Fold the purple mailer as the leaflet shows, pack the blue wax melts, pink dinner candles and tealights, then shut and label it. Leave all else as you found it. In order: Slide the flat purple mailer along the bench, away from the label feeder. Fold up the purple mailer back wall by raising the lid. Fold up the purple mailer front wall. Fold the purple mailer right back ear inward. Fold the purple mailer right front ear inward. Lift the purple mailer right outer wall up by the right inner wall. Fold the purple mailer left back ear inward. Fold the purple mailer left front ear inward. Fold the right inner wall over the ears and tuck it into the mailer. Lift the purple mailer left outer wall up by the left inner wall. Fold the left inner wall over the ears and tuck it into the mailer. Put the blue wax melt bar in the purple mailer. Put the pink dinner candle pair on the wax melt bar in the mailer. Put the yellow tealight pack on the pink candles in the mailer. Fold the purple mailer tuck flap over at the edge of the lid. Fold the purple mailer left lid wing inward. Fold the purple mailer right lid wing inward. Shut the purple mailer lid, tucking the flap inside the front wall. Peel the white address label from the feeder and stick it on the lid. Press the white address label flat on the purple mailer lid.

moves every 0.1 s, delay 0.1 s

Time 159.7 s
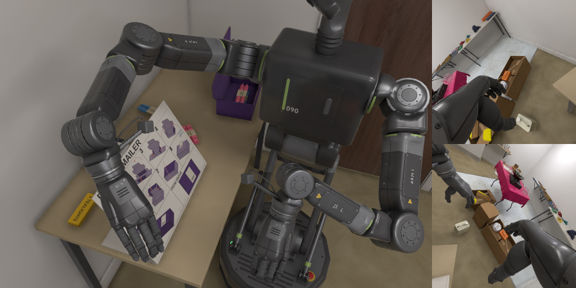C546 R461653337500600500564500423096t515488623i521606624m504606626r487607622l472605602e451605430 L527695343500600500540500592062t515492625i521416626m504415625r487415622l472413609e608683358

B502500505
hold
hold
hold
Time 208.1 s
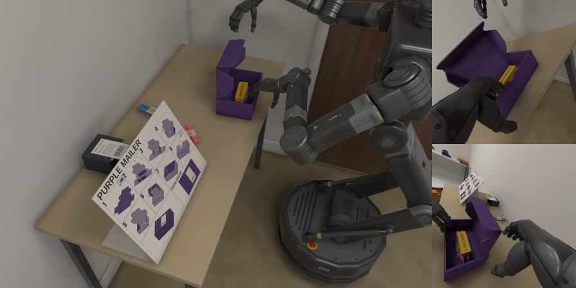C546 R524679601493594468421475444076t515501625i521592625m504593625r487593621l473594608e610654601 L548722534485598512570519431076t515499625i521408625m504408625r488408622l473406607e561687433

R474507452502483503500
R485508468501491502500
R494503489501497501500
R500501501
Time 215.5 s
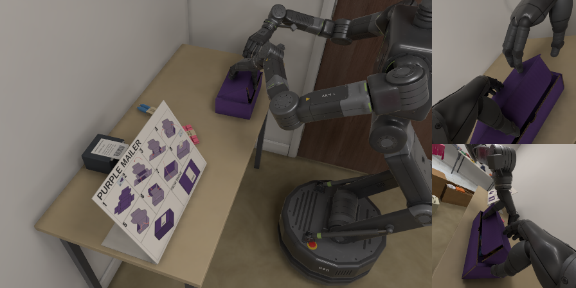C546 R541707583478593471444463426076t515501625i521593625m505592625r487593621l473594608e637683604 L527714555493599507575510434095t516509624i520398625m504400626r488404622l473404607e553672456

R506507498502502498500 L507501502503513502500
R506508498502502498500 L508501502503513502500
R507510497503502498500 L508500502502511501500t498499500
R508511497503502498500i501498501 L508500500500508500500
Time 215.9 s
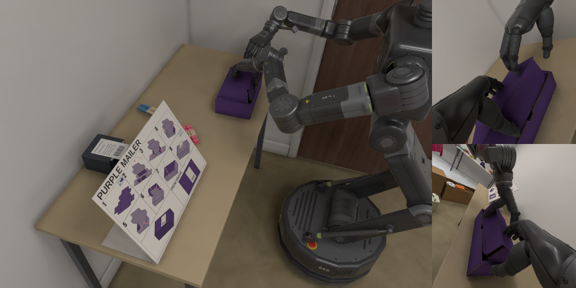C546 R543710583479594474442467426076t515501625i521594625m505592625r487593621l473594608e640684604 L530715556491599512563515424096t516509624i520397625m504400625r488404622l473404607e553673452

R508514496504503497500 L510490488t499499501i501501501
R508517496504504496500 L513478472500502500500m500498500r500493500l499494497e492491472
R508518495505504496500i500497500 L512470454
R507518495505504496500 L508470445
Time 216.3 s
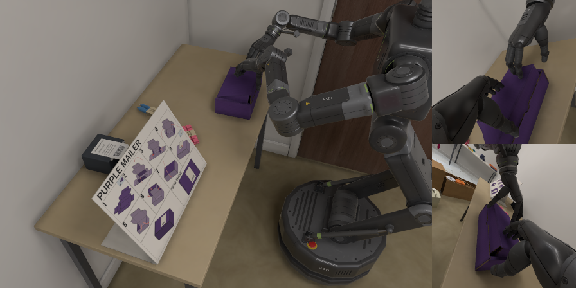C546 R546717582482596479437473427076t515501625i522594626m505592625r487593621l473594608e643685605 L534709548492599512560515421095t515508624i521398625m504398626r488399622l472401605e551671443

R505517496504504497500i499497500 L503479457t500501500l500498499
R504517498504504497500i500497500 L501490478
R503512499 L500497495
R502506500i500499500m500500501
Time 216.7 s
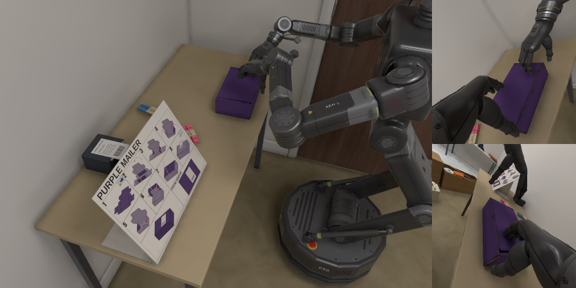C546 R548723581485598485432479429075t515501625i521591625m504593625r487593621l473594608e645687604 L535704537492599512560515421096t515509624i521398625m504398626r488397622l472399604e550669433

Ri500501500
Ri500502500m499499501
Rm499498500
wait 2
Rm500498500 L500499499
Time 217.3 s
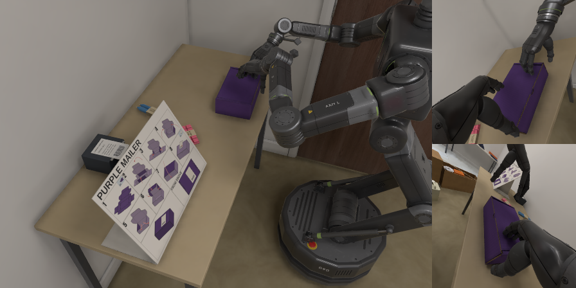C546 R548723582485598485433479429076t515501625i521592625m504593625r487593621l473594608e646687604 L534704537492599512560514421096t515509624i521398625m504398626r488397622l472399604e550669433

hold
Rm500497500
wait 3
R500499499e498506494
Re496513487
Re495518482
Re494518481
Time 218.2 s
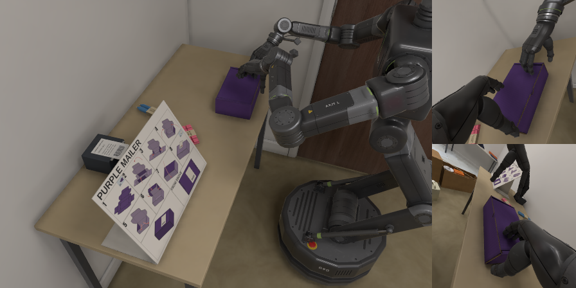C546 R548723582485598485433479429075t515501625i521592625m504591625r487593621l473594608e645691600 L534704537492599512560514421096t515509624i521398625m504398626r488397622l472399604e550669433

hold
hold
R501500499
Rm500500501
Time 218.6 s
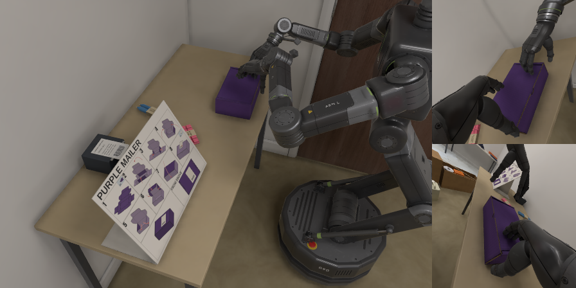C546 R548723582485598485433478429075t515501625i521592625m504591625r487593621l473594608e644693597 L534704537492599512560514421096t515509624i521398625m504398626r488397622l472399604e550669433

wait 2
R501492499t500503500i500496500m500496500r500495500l500497501 L504490487497502498500t500496500i500503500m500503500r500503500l500503502
R500483499t500508500i500490500m500490500r500490500l500491502 L508482476493503496500t500490500i500509500m500509500r500509500l500507504
R500475499t500511500i500488500m500488500r500487500l500490501 L511475467491504495500t500488500i500511500m500511500r500512500l500509504
R504475500500502501500t500510500i500488500m500488500r500488500l500488500 L512478468491504494500t500489500i500510500m500512500r500512500l500509504
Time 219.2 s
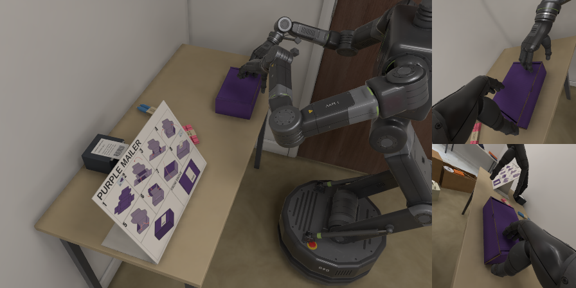C546 R548720582485598485432479429064t515506625i521586625m504585626r487586621l473587609e643692599 L536700532495600507558508419083t515502625i521405626m504404626r488403622l472403606e548664429

R523478509498510508500t500510500i500488500m500488500r500488500l500489500e536506505 L508484478t500488500i500511500m500512500r500512500l500511502
R544482518496519515500t500510500i500490500m500494500r500494500l500495500e576510505 L504492490497501498500t500487500i500511500m500512500r500512500l500511501
R558485524495524520500t500510500i500495500m500494500r500495500l500495500e600509500 Lt500495500i500510500m500505500r500505500l500504500
R559484524496524521500t500500499m500498500r500496500l500496500e599505488 Lt500497500i500504500m500505500r500505500l500503499
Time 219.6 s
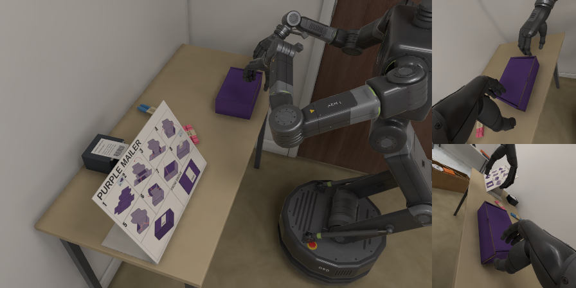C546 R557712586471595485426468441039t515519625i521572625m504573626r487574621l473576609e666694600 L539695525500600500556500417054t515487624i521418626m504418626r488418622l473418610e547661427

R558485523496524521500t500505499i500495499m500495499r500497500e592507471 Lt500501500i501500500m500501500
R557485523495525520500t500501500i500499500m500499500e583510453 Lt500495499i500502499m500503499l500502500
R558486523495526521500t500508499i500497499m500498499e574513436 Lt500497500i500502500m500502500
R561485525495527522500t500501500i500501500m500501500e563515421 Lt500496500i500504500m500502500
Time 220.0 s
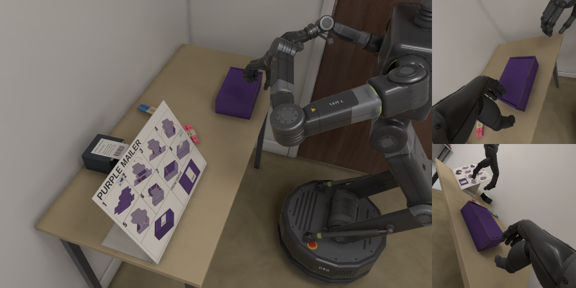C546 R577706595444582493423445468031t515523624i521569625m504569625r487571621l473572609e697698585 L539695525500600500556500417049t515485624i521422625m504421625r488421622l473419609e548661427

R562486526495528522500e548515410 Lt499500500i501500500
R564486528495529523500 Li500499500
R563486526495529523500e518507410 Lt500501500
R562486526495528522500e504506415 L499500499
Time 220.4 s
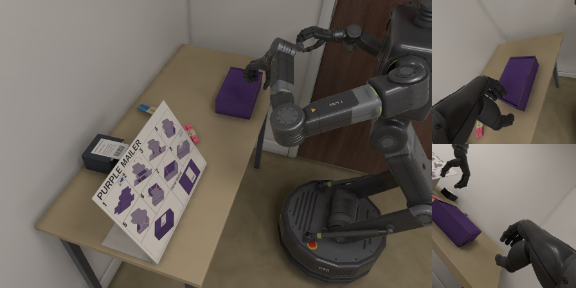C546 R600700606423562513437422498031t515524624i521569625m504570625r487571621l473572609e711703551 L539695525500600500556500417046t515484624i521423625m504423625r488421622l473420609e548661427

R551489522496524518500e493506433
R530494513498515511500e488506459
hold
hold
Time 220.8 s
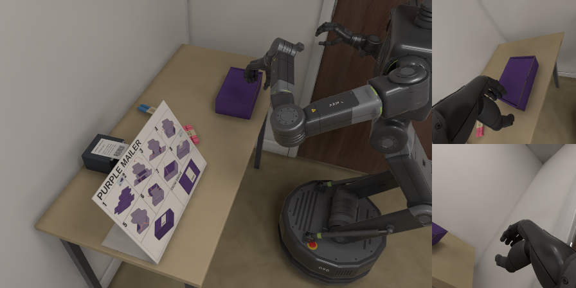C546 R616695613417547531456412516031t515524624i521569625m504570625r487571621l473572609e709704533 L539695525500600500556500417047t515484624i521422626m504423625r488421622l473420609e547661427

R499500501
hold
R500499500
hold
L498500500
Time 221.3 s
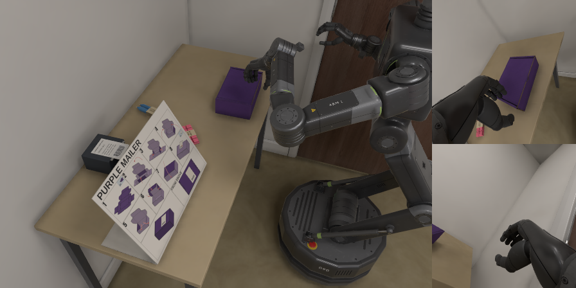C546 R616695613418547532456412516031t515524624i521569625m504570625r487571621l473572609e709704533 L539695525500600500556500417047t515484624i521422626m504423625r488421622l473420609e547661427

hold
hold
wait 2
B503502505
B508507514
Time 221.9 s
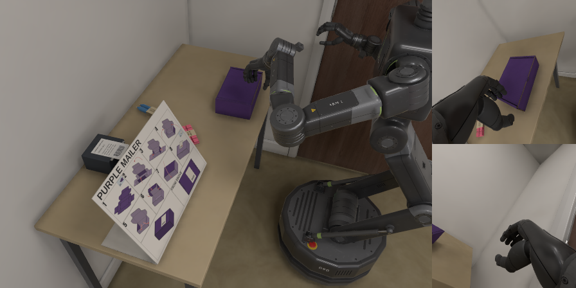C546 R616695613418547531456412516031t515524624i521569625m504570625r487571621l473572609e709704534 L539695525500600500556500417047t515484624i521422626m504423625r488421622l473420609e547661426

B515513527
R495499499500500500500 B521518538
R495499498 B527524549
L497501499 B532529558
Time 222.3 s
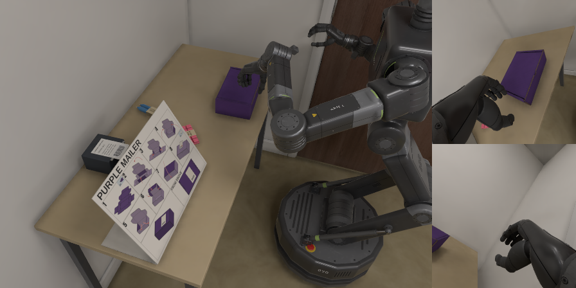C546 R598695607415547524455412513031t515524624i521569625m504570625r487571621l473572609e694705536 L529695513500600500563500422047t515484624i521422626m504423625r488421622l473420609e544661413

B536533566
B539536573
B541539579
B543541582
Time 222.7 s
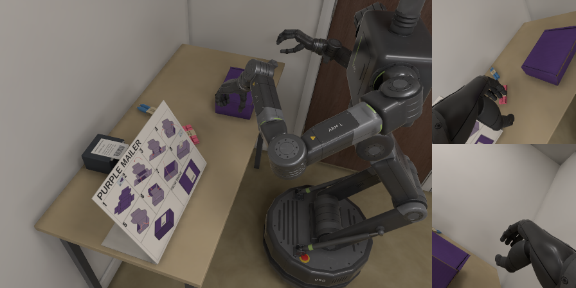C546 R557696587412547507453412504031t515524624i521569625m504570625r487571621l473572609e664705535 L507695481500600500577500436047t515484624i521422626m504423625r488421622l473420609e543661385

B544541583
B545542584
B543541582
B542539578
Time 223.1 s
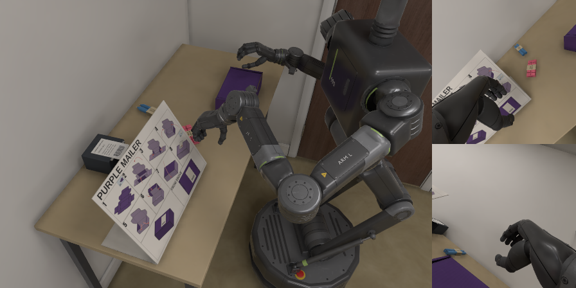C546 R514696552413547487454412493031t515524624i521569625m504570625r487571621l473572609e630705527 L490695437500600500590500456047t515484624i521422626m504423625r488421622l473420609e548661352

B539536573
B536533567
B531529559
B526524549
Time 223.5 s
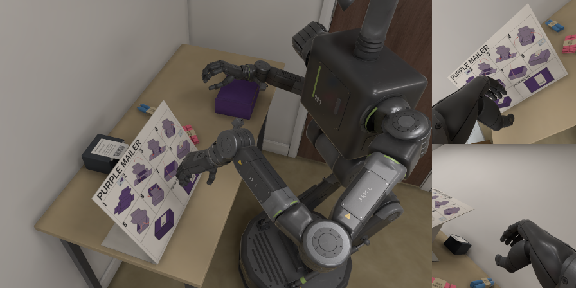C546 R484696515417547469456412483031t515524624i521569625m504570625r487571621l473572609e605705515 L484695397500600500597500475047t515484624i521422626m504423625r488421622l473420609e557661327

B521518539
B516513528
B509507515
hold
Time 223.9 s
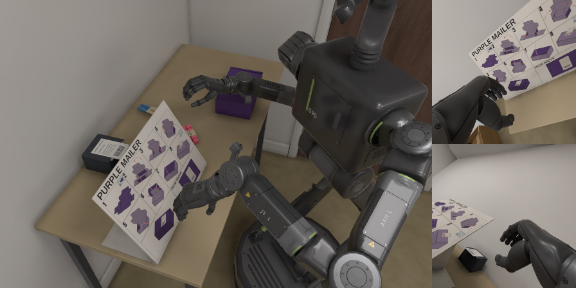C546 R473695494421547461458412479031t515524624i521569625m504570625r487571621l473572609e594705508 L485695377500600500599500485047t515484624i521422626m504423625r488421622l473420609e563661317

hold
hold
hold
hold
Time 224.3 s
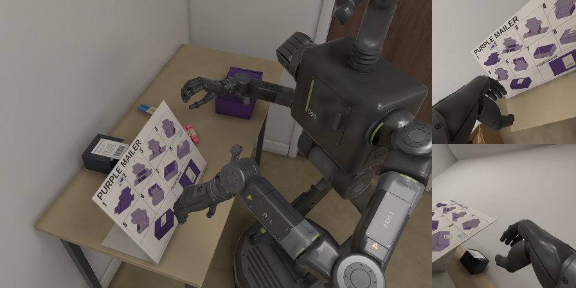C546 R473696494421547461458412479031t515524624i521569625m504570625r487571621l473572609e594705508 L485695378500600500599500485047t515484624i521422626m504423625r488421622l473420609e563661317

R499499498
hold
hold
hold
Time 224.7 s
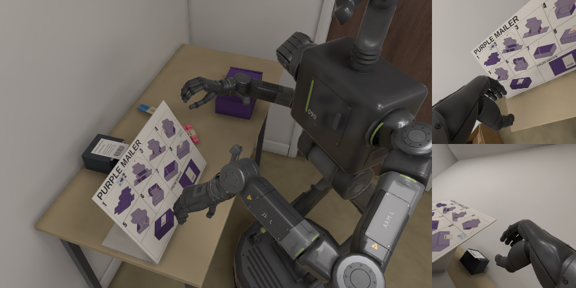C546 R473695494421547461458412479031t515524624i521569625m504570625r487571621l473572609e594705508 L485695377500600500599500485047t515484624i521422626m504423625r488421622l473420609e563661317

R477509489502495496500
R454519478505489492500
R437527471506483489500e424500555
R436529473505480489500e416498543
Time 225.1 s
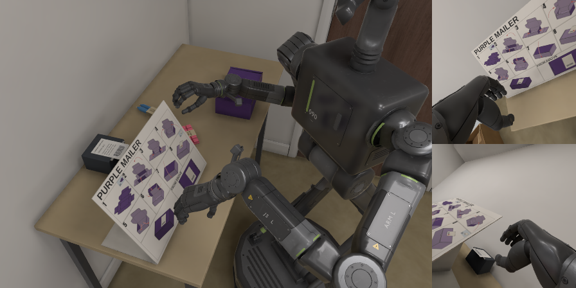C546 R460701487430554454455416470031t515524624i521569625m504570625r487571621l473572609e579705520 L485695377500600500599500485047t515484624i521422626m504423625r488421622l473420609e563661317

R437531475501479493500e413504515
R439531476497482499500e417512486
R445536475494494507500e438522454
R455539475493507512500e462525435
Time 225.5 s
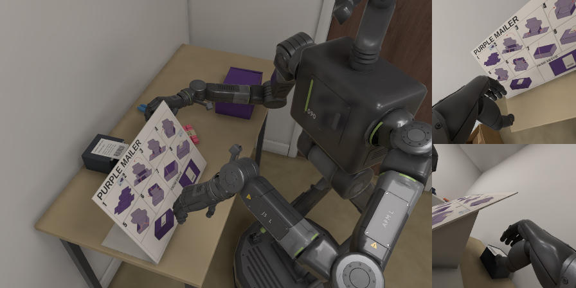C546 R437714478443555439460417462031t515524624i521569625m504570625r487571621l473572609e549709518 L485695377500600500599500485047t515484624i521422626m504423625r488421622l473420609e563661317

R474530480495510510500
hold
R499501499
hold
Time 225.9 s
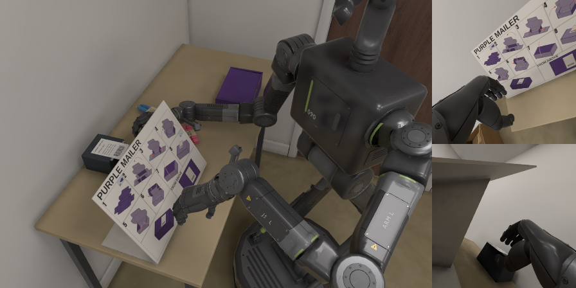C546 R430721473433547442465412470031t515524624i521569625m504570625r487571621l473572609e544714504 L485695377500600500599500485047t515484624i521422626m504423625r488421622l473420609e563661317

hold
hold
hold
hold
L502499500
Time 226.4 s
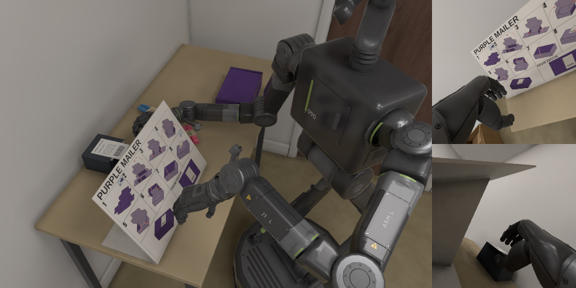C546 R430722473433547442464412470031t515524624i521569625m504570625r487571621l473572609e544714504 L485695377500600500599500485047t515484624i521422626m504423625r488421622l473420609e563661317

hold
hold
hold
R491502491t500502500i500499500m500497500r500498500l500497500
R482504483t500504500i500497500m500495500r500496500l500495500
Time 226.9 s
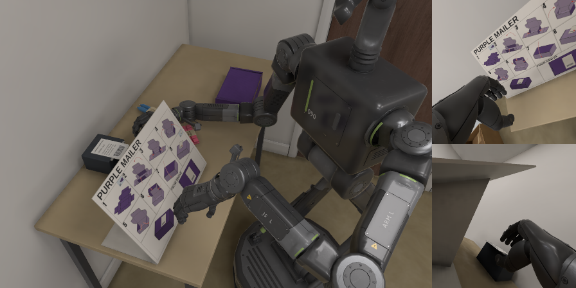C546 R430722473433547442464412470031t515524624i521569625m504570625r487571621l473572609e544714504 L485695377500600500599500485047t515484624i521422626m504423625r488421622l473420609e563661317

R476506478r500496500 L500499499
R477505479t500503500i500497500m500495500r500496500l500495500
R480503482t500503500i500497500m500495500r500496500l500495500
R483501484t500503500i500497500m500495500r500496500l500495500
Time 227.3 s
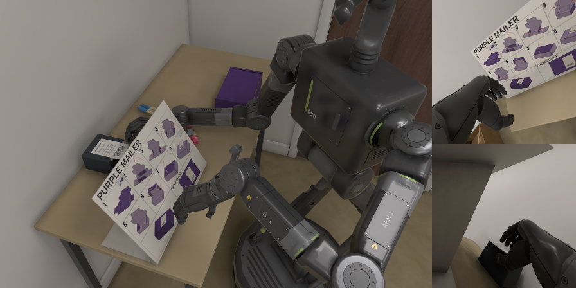C546 R421724466433547442464412470022t515528624i521566625m504564625r488566621l473566609e534713498 L485695377500600500599500485047t515484624i521422626m504423625r488421622l473420609e563661317

R485500486t500503500i500497500m500495500r500496500l500495500
R487500487t500503500i500497500m500495500r500496500l500495500
R491500491t500503500i500497500m500495500r500496500l500495500
Rt500504500i500497500m500495500r500495500l500495500
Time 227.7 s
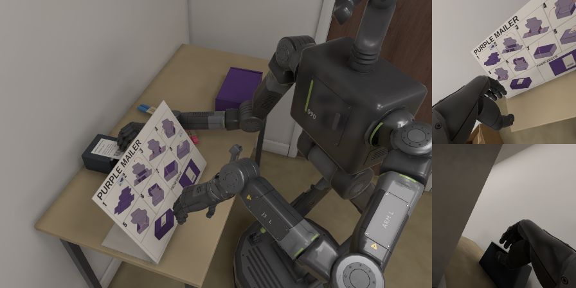C546 R415725461433547442464412469014t515531624i521562625m504558625r488561621l472560609e529712494 L485695377500600500599500485047t515484624i521422626m504423625r488421622l473420609e563661317

Rt500504500i500496500m500499500r500495500l500495500
Rr500495500l500495500
R501499500500501500500t500504500i500496500r500495500
Rt500504500i500496500r500495500
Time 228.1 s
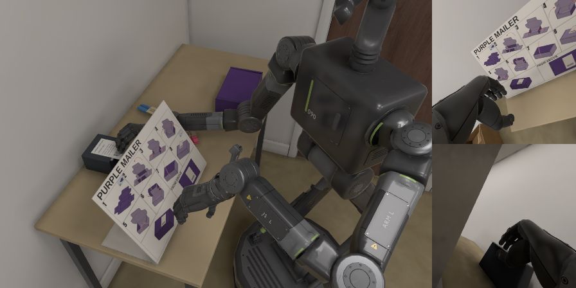C546 R415725460433547442464412469007t516535624i521558625m504557626r487555622l472554609e529712494 L485695377500600500599500485047t515484624i521422626m504423625r488421622l473420609e563661317

Rt499504500i500496500r501500500
Rt499504500i500496500r500501500
Rt499500500i500498500r500499499
Rt501504499m500498499
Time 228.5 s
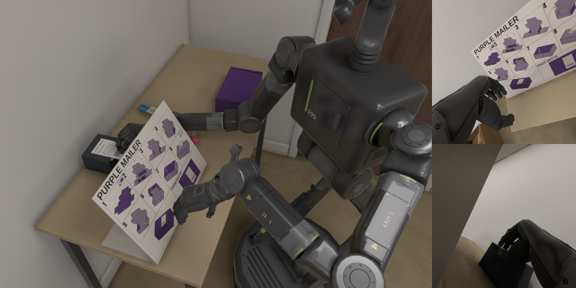C546 R415725460433547443464412470002t515538625i521555626m504557626r488555622l472553609e529712494 L485695377500600500599500485047t515484624i521422626m504423625r488421622l473420609e563661317

Rt501508497i500496498m500497499
Rt501511496i499495497m500496498
Rr501498499
R502496501i499493498m501496499l500499500 L510499504500500498500
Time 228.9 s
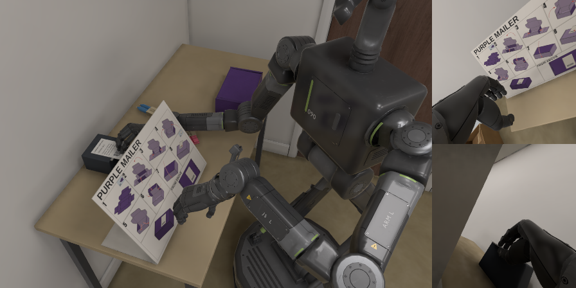C546 R415724460433547443464412470000t515541623i521555625m504556625r487554622l472553609e529712494 L485695377500600500599500485047t515484624i521422626m504423625r488421622l473420609e563661317

R504489503 L526499511500500494500
R507482505 L541499518500500491500
R509476507i500492497e510501517 L548499521500500489500
R512472508e512500521 L539499517500500491500
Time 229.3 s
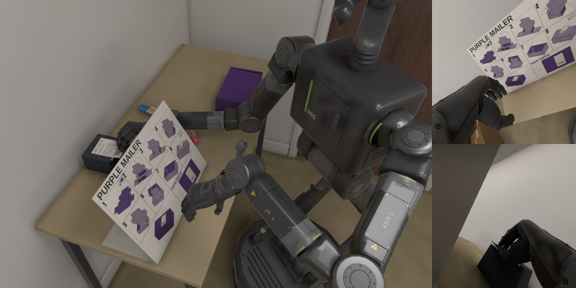C546 R416721461433547443464412470000t515543623i520554625m504554625r488552621l472552609e532712497 L495695382508600500599492485047t515484624i521422626m504423625r488421622l473420609e564661317

R513468510 L522499509
R515466511 L507499502
R515464512m500497498
R513457505500497500500
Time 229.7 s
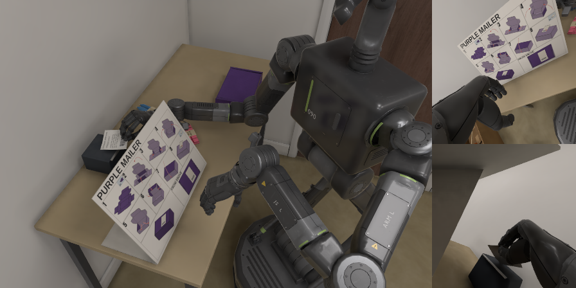C546 R421709466433547443464412470000t515542623i521553625m504554625r488552621l472552609e537712506 L503695385514599500598486485047t515484624i521422626m504423625r488421622l473420609e563661317

R509446493500494501500
R506438481500491501500e482479534
R503434474500491500500
R502435470500492500500
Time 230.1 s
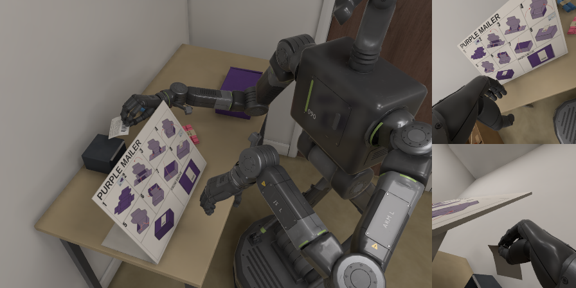C546 R424689463437547438467412467000t515542623i521553625m504554625r488552621l472552609e532705519 L503695385514599500598486485047t515484624i521422626m504423625r488421622l473420609e563661317

R502437466500493500500
R504441461500494500500
R508445456499494500500e462461520
R513451451499492500500e464463512
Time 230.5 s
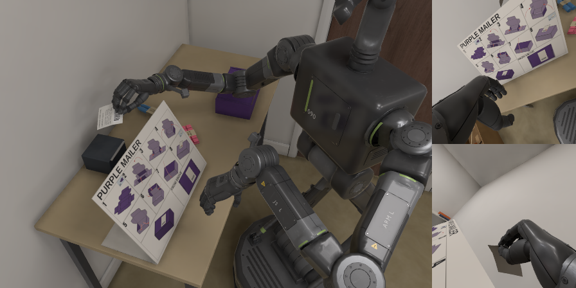C546 R425667449443548433470412463000t515542623i521553625m504554625r488552621l472552609e518691528 L503695385514599500598486485047t515484624i521422626m504423625r488421622l473420609e563661317

R518457447499491500500e465472499
R522462445500489500500t502506498r500501500
R526469444500487500500
R530474442499484500500
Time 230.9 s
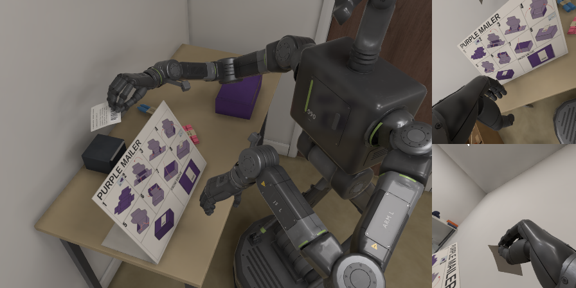C546 R431652430452547426474412460000t516542623i521553625m504554625r488553621l472552609e506683525 L503695385514599500598486485047t515484624i521422626m504423625r488421622l473420609e563661317

R533481442499482500500
R535490442500479500500
R535498442500477500500
R535507442500476500500
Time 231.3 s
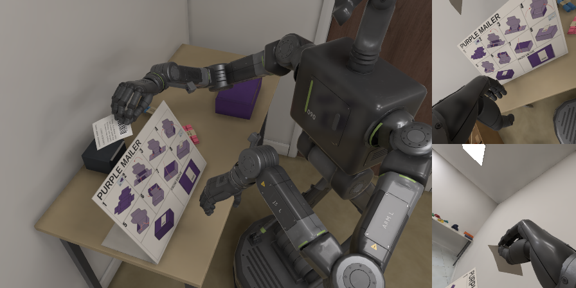C546 R444646408471547417484412455000t516542623i521553625m504554625r488553621l472552609e498684510 L503695385514599500598486485047t515484624i521422626m504423625r488421622l473420609e563661317

R534514442500476500500
R533519443500476500500
R533523443500476500500
R526519456499481500500
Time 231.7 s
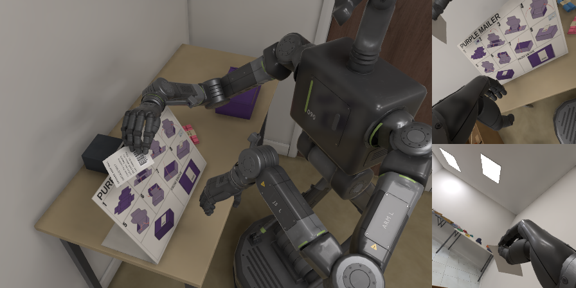C546 R457652385498547412499412453000t516542623i521553625m504554625r488553621l472552609e496690489 L503695385514599500598486485047t515484624i521422626m504423625r488421622l473420609e563661317

R515511475499489501500
R505502493
hold
hold
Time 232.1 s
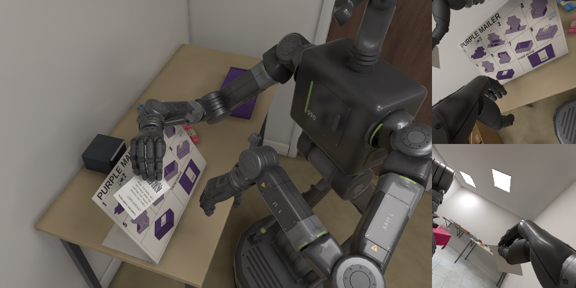C546 R463656376510546412506411454000t516542623i521553625m504554625r488553621l472552609e496691482 L503695385514599500598486485047t515484624i521422626m504423625r488421622l473420609e563661317

hold
hold
R500500500
R500500501
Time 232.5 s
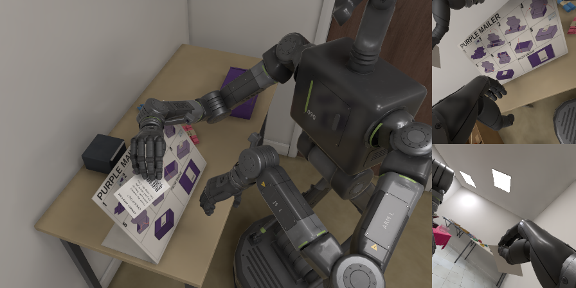C546 R463656376510547412506411454000t516542623i521553625m504554625r488553621l472552609e496691482 L503695385514599500598486485047t515484624i521422626m504423625r488421622l473420609e563661317

hold
hold
hold
hold
B497497495
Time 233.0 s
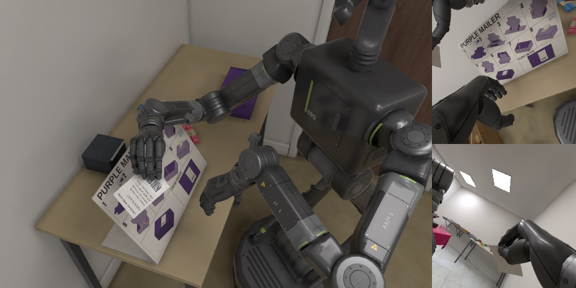C546 R462656377510547412506412454000t516542623i521553625m504554625r488553621l472552609e496691482 L503695385514599500598486485047t515484624i521422626m504423625r488421622l473420609e563661317

B491491485
B484484473
R502498506500500500500 L502498505499500500500 B477478462
B470473451
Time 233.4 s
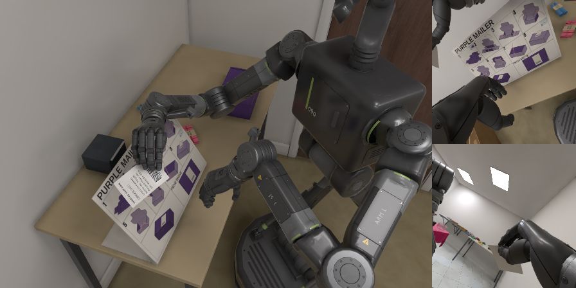C546 R461656392504547412502412453000t516542623i521553625m504554625r488553621l472552609e502691496 L503695397514599499597486479047t515484624i521422626m504423625r488421622l473420609e558661326

B465468443
B460464435
B455461428
B451458422
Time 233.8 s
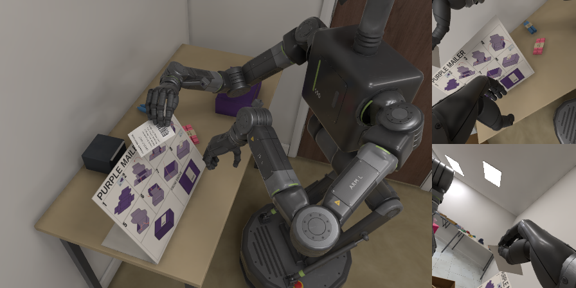C546 R464656435488547413494412453000t516542623i521553625m504554625r488553621l472552609e523691530 L506695433514599496591486462047t515484624i521422626m504423625r488421622l473420609e548661352

B449456419
R502498500 B447454416
B446454414
B448455417
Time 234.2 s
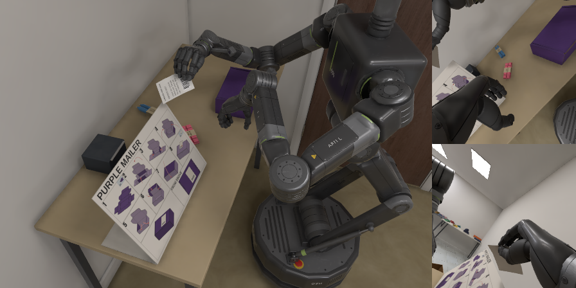C546 R481656489468547418483412456000t516542623i521553625m504554625r488553621l472552609e560691567 L520695478513599493580486441047t515484624i521422626m504423625r488421622l473420609e542661389

B450457419
B452459424
B456462429
B460465436
